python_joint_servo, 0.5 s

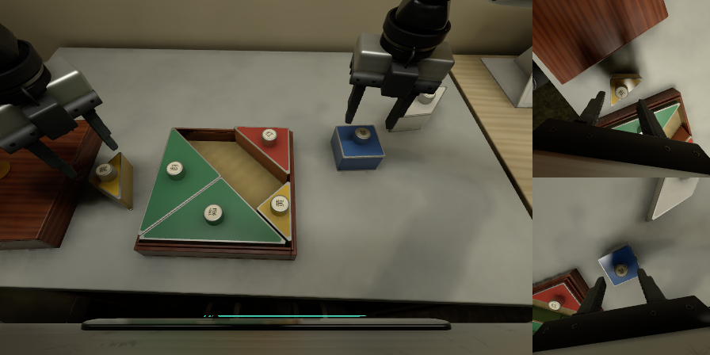R joints 100 46 -99 111 96 -86 75, 409 -173 964, 0 0 -100, -19 -98 0, 56. L joints 104 71 -101 130 95 -89 -73, 331 262 966, 0 0 -100, 75 -66 0, 56. Torso joints 399. Base. Head 0 58. Camera 109 0 1258, 53 0 -85, 0 -100 0
right.servo_j([1.748, 0.808, -1.722, 1.945, 1.676, -1.503, 1.316])
right.gripper.move(0.056)
left.servo_j([1.821, 1.236, -1.763, 2.265, 1.663, -1.556, -1.271])
left.gripper.move(0.056)
torso.move(0.399)
base.move(0.000, 0.000, 0.000)
head.move(0.000, 1.013)

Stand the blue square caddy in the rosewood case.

right.servo_j([1.670, 0.802, -1.758, 1.943, 1.594, -1.438, 1.324])
right.gripper.move(0.040)
